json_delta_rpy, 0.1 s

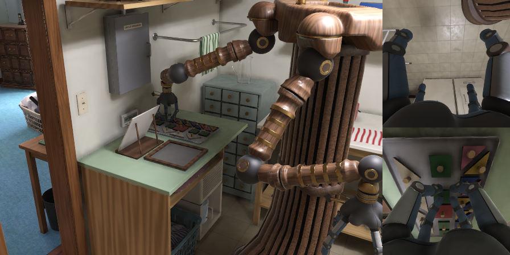R 451 -808 55, 0 0 -100, -100 -2 0, 30, tips 0 -25 179, 25 0 179, 0 25 179, -25 0 179. L 80 622 137, 0 0 -100, 0 -100 0, 195, tips 0 110 179, 110 0 179, 0 -110 179, -110 0 179. Base. Camera 823 1430 959, -21 -89 -39, -97 23 1

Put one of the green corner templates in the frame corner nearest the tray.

{"right": {"position": {"x": -1.8, "y": 0.9, "z": 1.5}, "rotation": {"roll": 0.0, "pitch": 0.0, "yaw": 5.0}, "grip": 0.16}}
